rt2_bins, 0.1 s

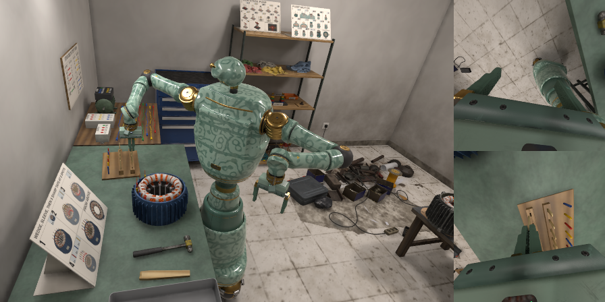R 281 -449 970, 1 0 -100, 72 -69 1, 3. L 338 358 1040, 0 0 -100, 0 -100 0, 110. Base. Camera 1245 585 1772, -78 -38 -49, -49 86 11

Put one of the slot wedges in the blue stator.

0 134 144 141 128 128 103 254 128 128 128 128 128 128 0 128 128 128
